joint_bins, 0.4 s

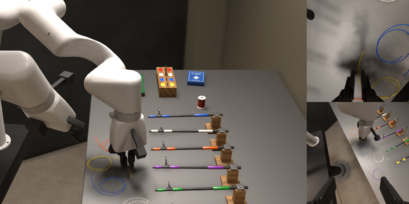R joints 18 -26 -5 124 29 68 -65, 437 -145 281, 15 53 -84, 95 -32 -4, 89. L joints 37 22 -14 104 5 56 -40, 565 102 32, 0 1 -100, -87 -49 0, 13. Camera 703 -1127 930, -5 87 -49, 100 7 3

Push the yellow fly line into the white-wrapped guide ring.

128 128 128 128 128 128 128 255 128 129 128 131 128 124 128 39
